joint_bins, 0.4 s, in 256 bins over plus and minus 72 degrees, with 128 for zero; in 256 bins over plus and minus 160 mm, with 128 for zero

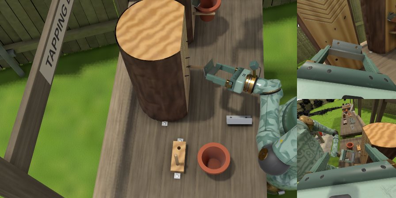R joints 70 33 -32 91 -93 105 -78, 464 -96 533, -17 91 -37, 98 20 5, 110. L joints 40 36 -93 114 -31 -89 -85, 447 86 215, 98 -19 -1, -16 -83 -54, 95. Torso joints 396. Base. Camera 320 789 1384, 25 -41 -88, -95 -28 -14

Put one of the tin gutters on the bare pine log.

128 128 128 128 128 128 128 255 124 118 135 96 102 114 165 197 128 128 128 128
